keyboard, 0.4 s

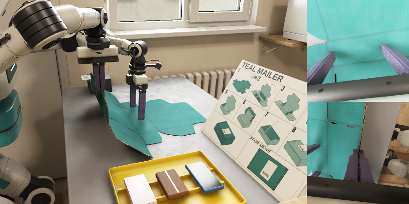R -185 344 875, -1 100 0, -94 -1 -33, 2. L -68 476 1026, -4 100 -1, 33 0 -95, 119. Base. Camera 500, 0 39 92, 100 0 0

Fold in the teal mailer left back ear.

R> a22 f59 s8 k3 j8 x2 L> a23 r43 w10
